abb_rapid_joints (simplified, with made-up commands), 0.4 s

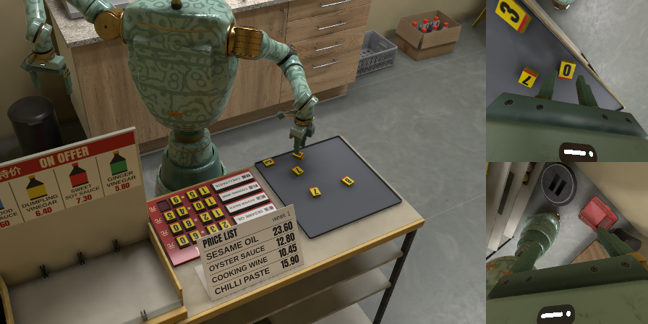R joints 22 125 -21 138 -89 77 -170, 273 -388 1100, 0 0 -100, 0 -100 0, 110. L joints -53 16 48 133 82 -110 -93, 79 466 852, 0 0 -100, -95 32 0, 38. Torso joints 370. Base. Camera 1574 554 2140, -72 -15 -68, -22 97 3
T_ROB_R: MoveAbsJ [22.2,124.6,-21.4,138.2,-89.2,77.0,-170.1], v10, fine, tool0;
T_ROB_R: g_MoveTo 110.0;
T_ROB_L: MoveAbsJ [-52.6,15.9,48.2,132.9,82.5,-110.4,-92.9], v10, fine, tool0;
T_ROB_L: g_MoveTo 37.8;
Set_torso [370.0];
Set_base [0.0,0.0,0.0];

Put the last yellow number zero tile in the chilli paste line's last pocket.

T_ROB_R: MoveAbsJ [22.2,124.6,-21.5,138.2,-89.1,77.0,-170.2], v10, fine, tool0;
T_ROB_L: MoveAbsJ [-49.9,14.5,45.1,129.0,77.4,-107.5,-96.5], v80, fine, tool0;
Set_base [0.2,-0.2,0.0];
